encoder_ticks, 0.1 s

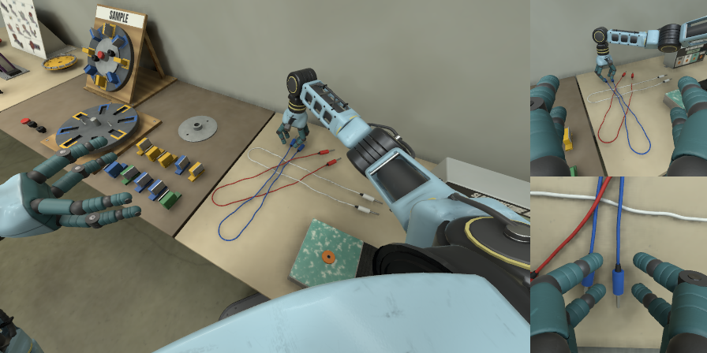R joints 60 27 -42 51 51 -98 -35, 596 -306 45, -4 4 -100, 71 71 0, 28, tips 19 -23 130, 19 22 130, -19 22 130, -19 -22 130. L joints 4 20 22 139 -80 86 -124, 373 140 312, 30 -94 -16, -95 -30 -4, 112, tips 19 66 131, 19 -66 131, -19 -66 131, -19 66 131. Torso joints 691. Base. Camera 122 -25 562, 55 -20 -81, -34 -94 0
2732,2361,1573,2629,2634,938,1650,28,19,-23,130,19,22,130,-19,22,130,-19,-22,130,2090,2280,2301,3625,1138,3028,633,112,19,66,131,19,-66,131,-19,-66,131,-19,66,131,691,0,0,2048

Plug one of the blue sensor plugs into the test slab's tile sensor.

2725,2344,1565,2592,2624,966,1639,19,19,-14,129,19,12,127,-19,12,127,-19,-12,127,2090,2280,2302,3626,1138,3028,633,112,19,66,131,19,-66,131,-19,-66,131,-19,66,131,691,0,0,2048
